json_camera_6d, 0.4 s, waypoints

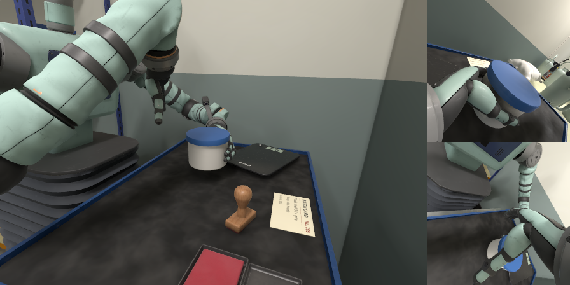R -112 -52 462, 3 95 32, -22 -30 93, 81, tips 13 -27 93, 18 105 94, 4 106 95. L -15 15 569, -57 46 -68, -82 -30 49, 81, tips 11 9 103, 18 -94 100, 3 -95 103. Camera 269, 2 -95 -31
{"right": {"position": [-0.112, -0.052, 0.462], "rotation": [-0.976, 0.099, -0.195, -0.216, -0.302, 0.928], "gripper": 0.081, "thumb": [0.013, -0.027, 0.093], "index": [0.018, 0.105, 0.094], "middle": [0.004, 0.106, 0.095]}, "left": {"position": [-0.015, 0.015, 0.569], "rotation": [-0.018, -0.834, -0.551, -0.820, -0.303, 0.485], "gripper": 0.081, "thumb": [0.011, 0.009, 0.103], "index": [0.018, -0.094, 0.100], "middle": [0.003, -0.095, 0.103]}}

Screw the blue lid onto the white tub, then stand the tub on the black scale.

{"right": {"position": [-0.111, -0.052, 0.462], "rotation": [-0.976, 0.099, -0.195, -0.216, -0.302, 0.929], "gripper": 0.081, "thumb": [0.013, -0.027, 0.093], "index": [0.018, 0.105, 0.094], "middle": [0.004, 0.106, 0.095]}, "left": {"position": [0.066, -0.003, 0.622], "rotation": [0.023, -0.832, -0.554, -0.889, -0.271, 0.370], "gripper": 0.076, "thumb": [0.014, -0.022, 0.104], "index": [0.017, -0.064, 0.105], "middle": [0.003, -0.076, 0.106]}}
